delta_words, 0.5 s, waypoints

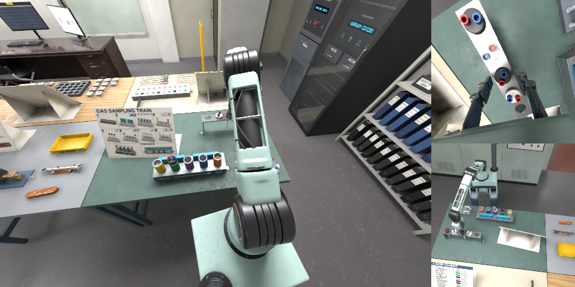R 91 582 711, 0 100 -1, -6 -1 -100, 60. Base. Head -16 52. Camera 754, 0 79 62, 100 0 0

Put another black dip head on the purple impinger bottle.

R down 15 tipaway 0 B500500500 E500500
